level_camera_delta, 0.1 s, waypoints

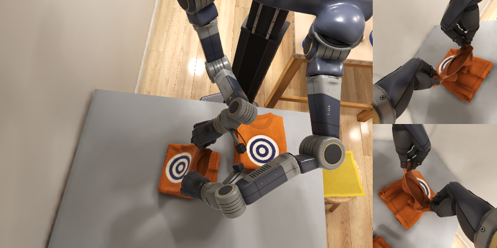R 50 950 312, 0 100 0, -98 0 -22, 0, tips 13 40 124, 22 51 126, 1 53 126, -13 47 122, -28 49 109. L 21 946 169, -1 100 0, 81 0 -58, 0, tips 16 -43 125, 22 -58 126, 3 -57 127, -12 -48 122, -28 -50 109. Base. Camera 1890, -1 92 39, 100 1 0

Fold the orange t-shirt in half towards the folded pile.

R496491500500501500500t508545472i496472485m504486493r500501500l500500500 L496491500500500500500t506452471i497528487m502517491r500500500l500500500 B500500500
